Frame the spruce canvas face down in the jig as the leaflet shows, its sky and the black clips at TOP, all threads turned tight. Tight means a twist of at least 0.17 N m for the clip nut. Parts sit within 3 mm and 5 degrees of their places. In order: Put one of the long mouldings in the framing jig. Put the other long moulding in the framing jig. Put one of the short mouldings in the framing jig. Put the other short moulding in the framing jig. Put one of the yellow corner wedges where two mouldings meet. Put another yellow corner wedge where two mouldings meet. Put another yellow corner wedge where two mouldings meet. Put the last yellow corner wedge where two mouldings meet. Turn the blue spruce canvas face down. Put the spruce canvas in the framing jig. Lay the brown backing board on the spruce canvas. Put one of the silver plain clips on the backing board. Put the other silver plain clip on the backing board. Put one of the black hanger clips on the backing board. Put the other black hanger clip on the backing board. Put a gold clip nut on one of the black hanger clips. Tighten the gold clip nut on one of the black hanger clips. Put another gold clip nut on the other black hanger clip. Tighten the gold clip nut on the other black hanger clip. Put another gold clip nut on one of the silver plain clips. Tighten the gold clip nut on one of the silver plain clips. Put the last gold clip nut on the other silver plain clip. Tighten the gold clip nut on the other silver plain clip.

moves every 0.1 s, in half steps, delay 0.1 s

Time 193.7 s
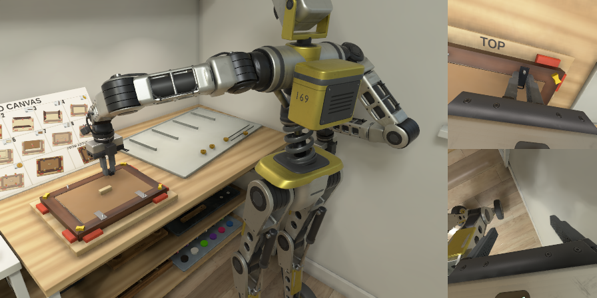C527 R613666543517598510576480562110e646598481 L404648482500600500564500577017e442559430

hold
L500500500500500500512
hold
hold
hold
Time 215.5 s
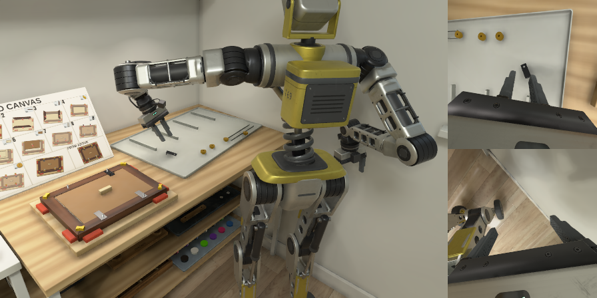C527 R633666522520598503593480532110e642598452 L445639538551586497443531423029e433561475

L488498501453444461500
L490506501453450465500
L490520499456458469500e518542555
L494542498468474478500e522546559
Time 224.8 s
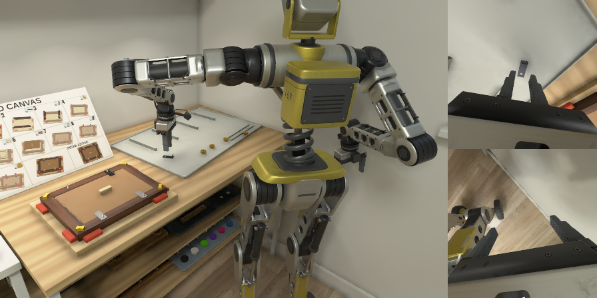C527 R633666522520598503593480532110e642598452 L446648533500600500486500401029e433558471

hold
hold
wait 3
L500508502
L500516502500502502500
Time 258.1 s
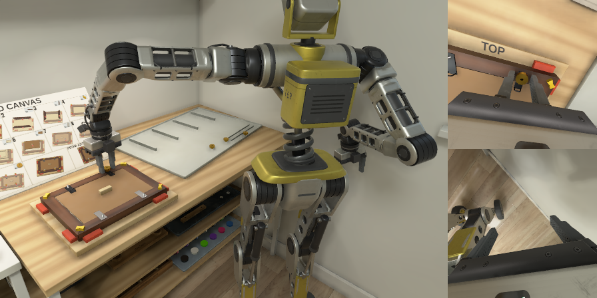C527 R633666522520598503593480532110e642598452 L402646484500600501560500580032e439543446

hold
L500500500500492500500
L500500500500452500500
L500500500500410500500
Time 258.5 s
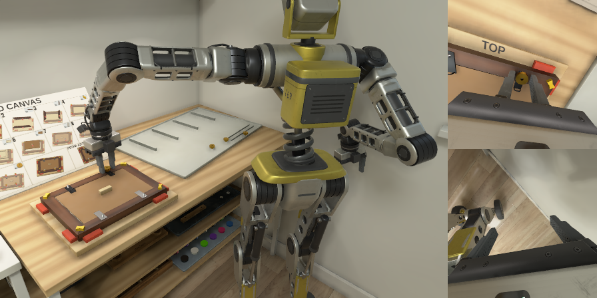C527 R633666522520598503593480532110e642598452 L402646484500600501555499584032e440543446

L500500500500390498500
L500500500500386498500e498504502
L500500500500384500500
L500500500500384500500
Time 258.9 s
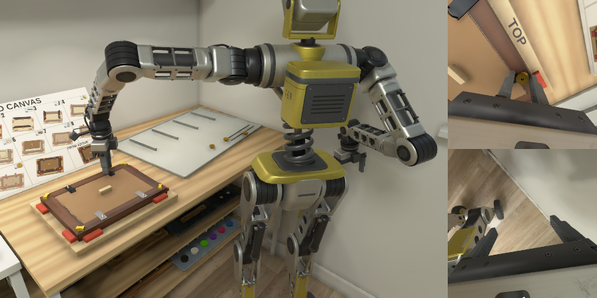C527 R633666522520598503593480532110e642598452 L402646484500600501478499598032e439543446

L500500500500386498500
L500500500500386498500
L500500500500384500500
L500500500500384500500
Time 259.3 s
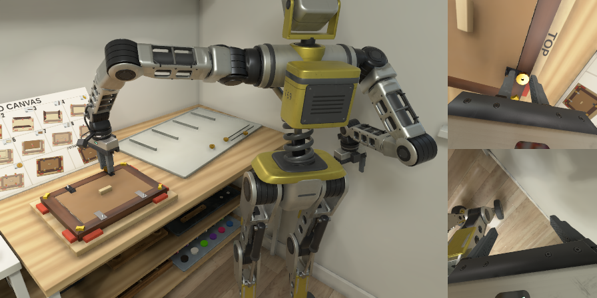C527 R633666522520598503593480532110e642598452 L402646484500600501413500548032e439542447

L500498500500386500500
L500500500500386498500
L500500500500386498500e500500500
L500500500500384498500
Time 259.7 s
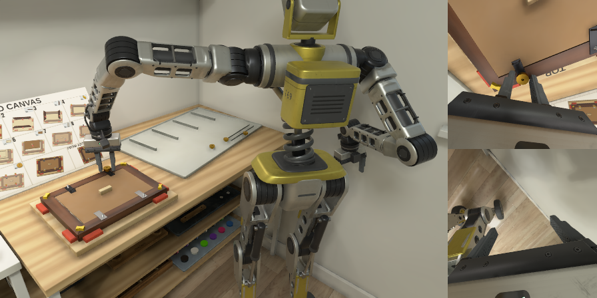C527 R633666522520598503593480532110e642598452 L401646484500600501406500467032e439541448

L500500500500384500500
L500500500500386500500
L502500500500386500500
L500500500500384498500
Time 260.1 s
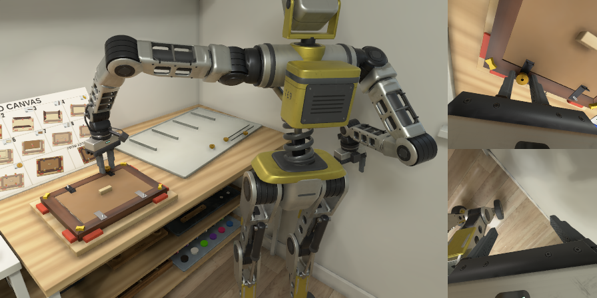C527 R633666522520598503593480532110e642598452 L402646484500600501462500407032e439540449

L500500500500384498500
L500500502500386500500
L500500500500386500500e500500500
L500498500500386500500
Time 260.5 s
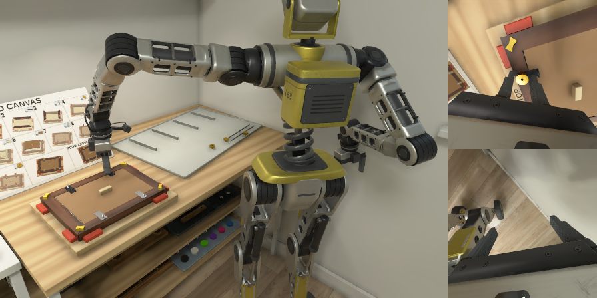C527 R633666522520598503593480532110e642598452 L402646484500600501554500416032e438539450

L500498500500384500500
L500500500500384500500
L500500500500386500500
L500500500500394500469
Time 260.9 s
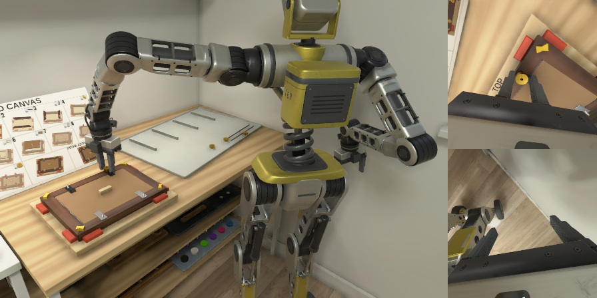C527 R633666522520598503593480532110e642598452 L402646484500600500597500474032e438538451

L500500500500432500500
L500500500500474500500
hold
L502500500500508500500
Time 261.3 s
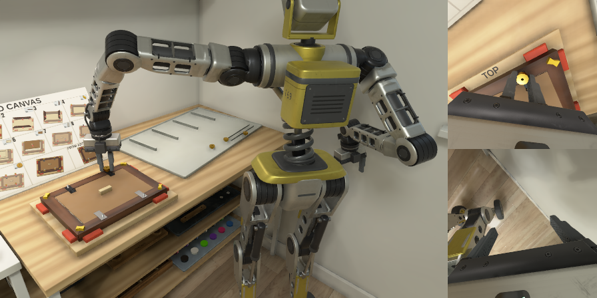C527 R633666521520598503593480532110e642598452 L401646484500600500599500515023e438538452

L502500500500548500500
L502500500500590500500
L502500500500610500500
L502500500500614500500
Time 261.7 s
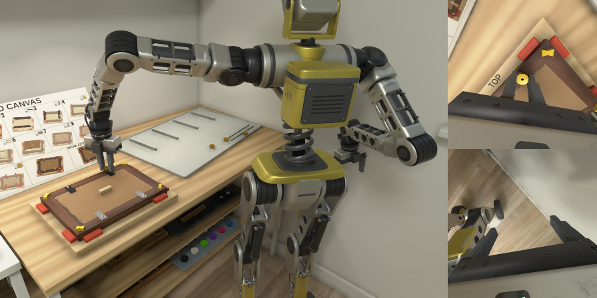C527 R633666522520598503593480532110e642598452 L401646484499600500592501462023e438538451

L502500500500616498500e501510492
L502500500500616498500
L502500500500614500500
L502500500500614500500
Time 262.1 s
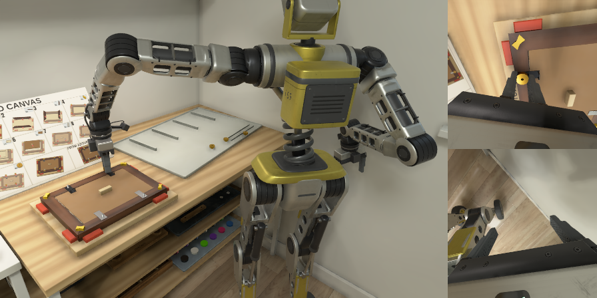C527 R633666522520598503593480532110e642598452 L401646484500600500542500409023e438539450

L500500500500616500500
L500502500500616500500
L500502502500614500500
L500502502500614500500
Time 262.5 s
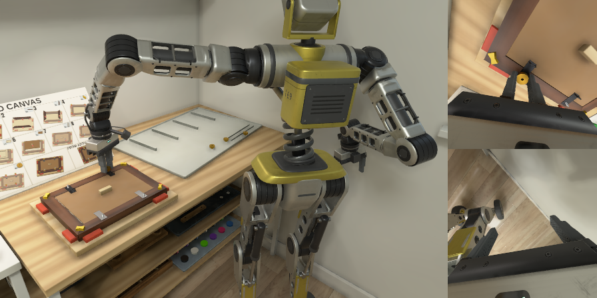C527 R633666522520598503593480532110e642598452 L401646484500600500460500408023e438540449

L502500502502616500500
L502500500502616500500e503506490
L502502502500616500500
L502502502500614500500
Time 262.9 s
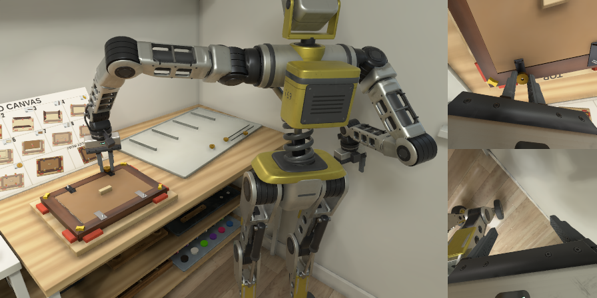C527 R633666521520598503593480532110e642598452 L401646484500600501405500469023e439541448

L502502502500614500500
L502502502500616500500
L502502502500616500500
L502502502500616500500
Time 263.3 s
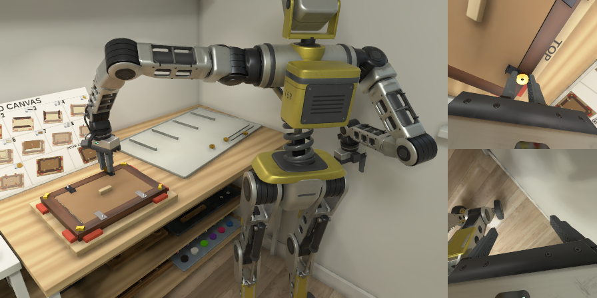C527 R633666522520598503593480532110e642598452 L401646484500600500414500551023e439542447

L502502502500614500500e503506492
L502502502500614500500
L502502502500616500500
L502502500500616500500
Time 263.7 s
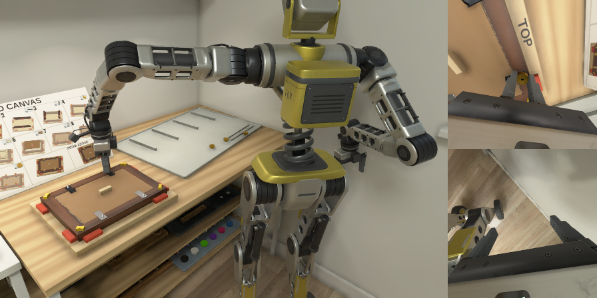C527 R633666521520598503593480532110e642598452 L401646484500600500480500598023e439543446

L502502500500616500500
L502502500500608500500
L502502500500568500500
hold
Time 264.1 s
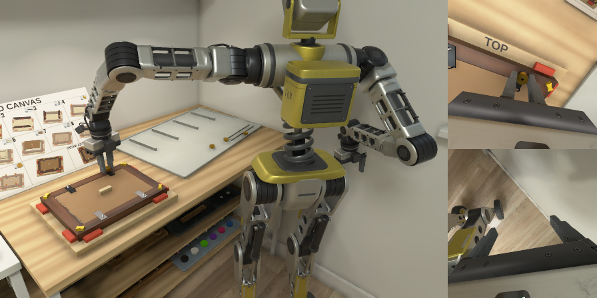C527 R633666522520598503593480532110e642598452 L401646484500600500556500583023e439543446

L502502500500504500500
hold
L502502500500500500510
L502502500500498500509
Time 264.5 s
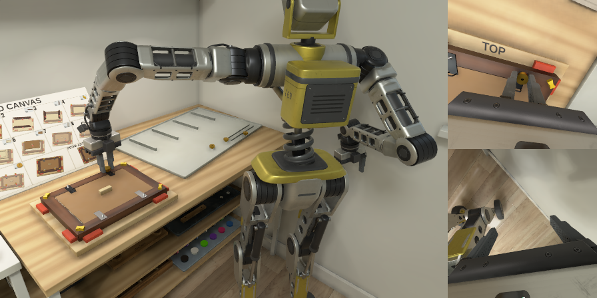C527 R633666522520598503593480532110e642598452 L401646484500600500560500580023e439543446

hold
hold
L500500500500492500500
L500500500500452500500
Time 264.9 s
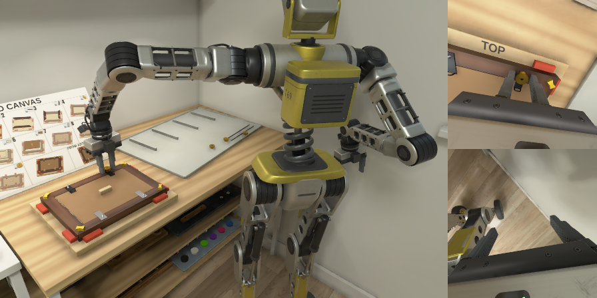C527 R633666522520598503593480532110e642598452 L402646484500600500558500582032e439543446

L500500500500410500500e502504496
L498498500500388500500
L498498500500384500500
L500500500500384500500
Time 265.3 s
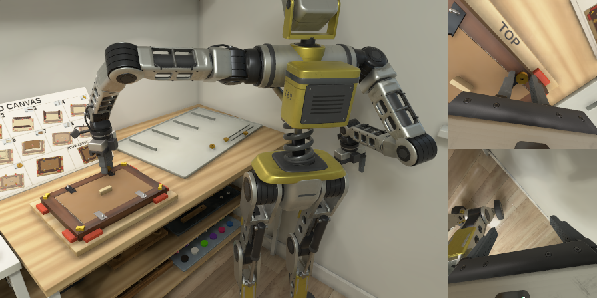C527 R633666521520598503593480532110e642598452 L402646484500600500498500600032e439544446

L500500502500384500500
L500500500500384500500
L500500500500382500500
L500500500502382500500
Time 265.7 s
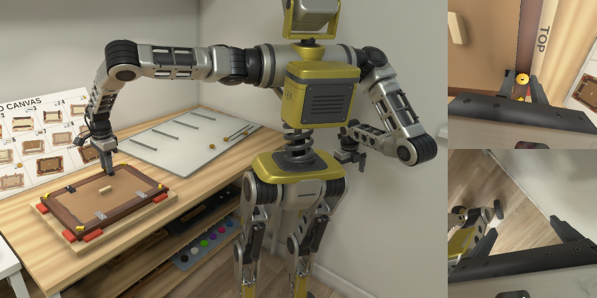C527 R633666522520598503593480532110e642598452 L401646484500600500423500564032e439542447

L502500500500384498500
L500500500500384498500
L500502500500384500500
L500500500500384500500e500498500
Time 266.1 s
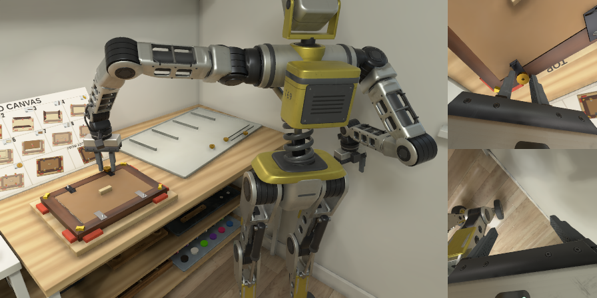C527 R633666522520598503593480532110e642598452 L402646484500600500401500484032e439541448

L500500500500384500500
L500500500500384500500
L500500500500384498500
L500500500500384498500
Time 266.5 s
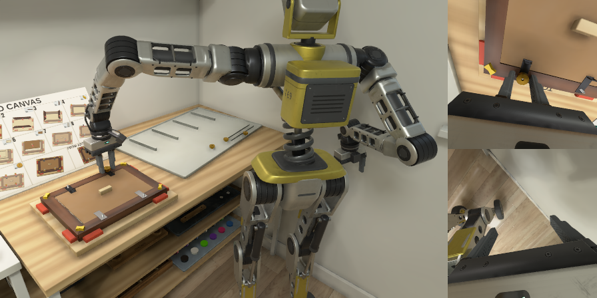C527 R633666522520598503593480532110e642598452 L402646484500600500447500415032e439540449

L500500500500382500500
L500500500500382500500
L500500500500384500500e500500500
L500500500500384500500
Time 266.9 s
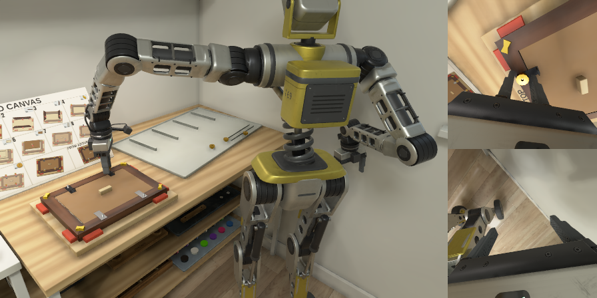C527 R633666522520598503593480532110e642598452 L402646484500600500530500405032e438539450

L500500500500392500469
L500500498500430500500
hold
hold
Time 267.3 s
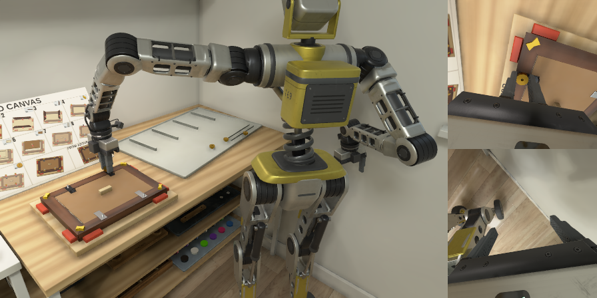C527 R633666522520598503593480532110e642598452 L402646484500600500580500441023e438539450

L500500500500508500500
L500500500500548500500
L500500500500592500500
L500500500500614500500
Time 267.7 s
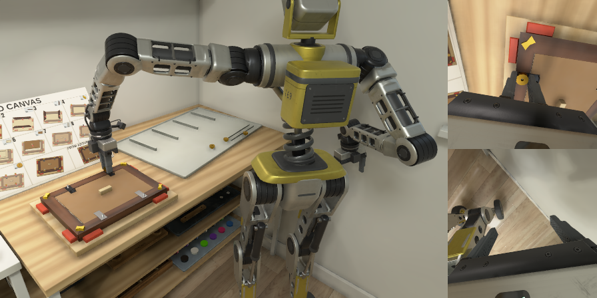C527 R633666522520598503593480532110e642598452 L402646484500600500564500423023e438539450

L500500500500618500500
L500500500500618500500
L500500500500618500500
L500500500502618500500
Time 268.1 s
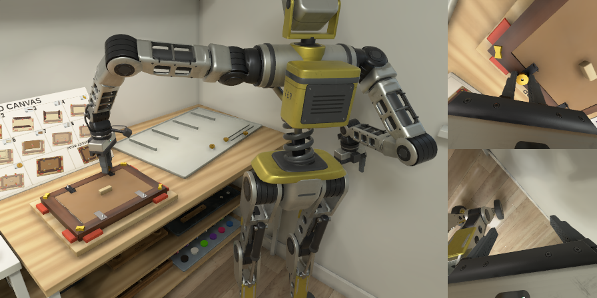C527 R633666522520598503593480532110e642598452 L402646484500600500484500401023e438540450

L500500502502618500500e503508490
L500500502500618502500
L500500502500618502500
L500500502500618500500
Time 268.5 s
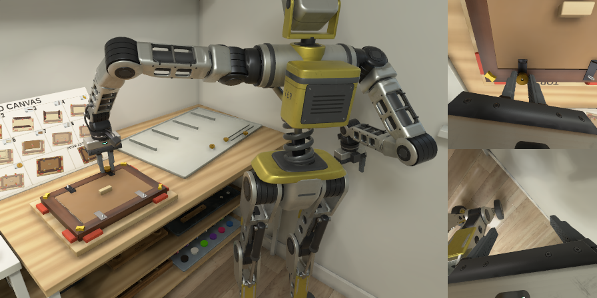C527 R633666521520598503593480532110e642598452 L401646484500600500409500458023e439541448

L500500502500618500500
L502500502500618500500
L502500502500618500500
L502500502500618500500
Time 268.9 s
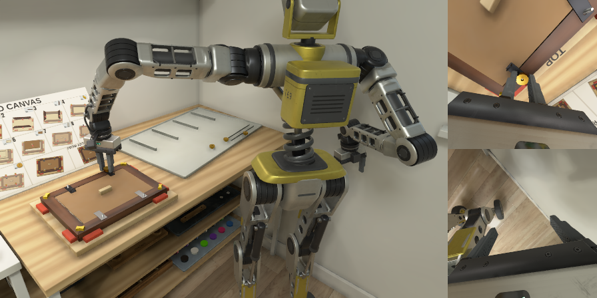C527 R633666522520598503593480532110e642598452 L401646484500600500409500542023e439542447

L502500502500618500500e503506492
L502500502500618500500
L504500502500610500500
L504500502500570500500
